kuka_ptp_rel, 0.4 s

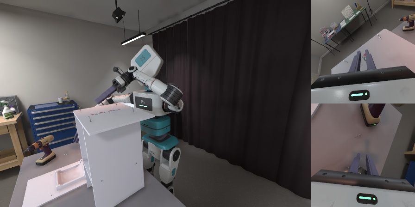R joints 82 74 -114 67 -86 35 -17, 512 -637 85, 42 -15 -90, 17 -96 23, 24. L joints 115 33 -69 115 -109 93 42, 508 70 574, 81 -18 -56, -43 -83 -35, 18. Torso joints 399. Base. Camera 768 771 703, -68 -70 -22, -71 71 -3

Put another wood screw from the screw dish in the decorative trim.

R: PTP_REL {A1 0.56, A2 -1.60, A3 1.61, A4 -11.79, A5 9.42, A6 26.21, A7 -1.93}
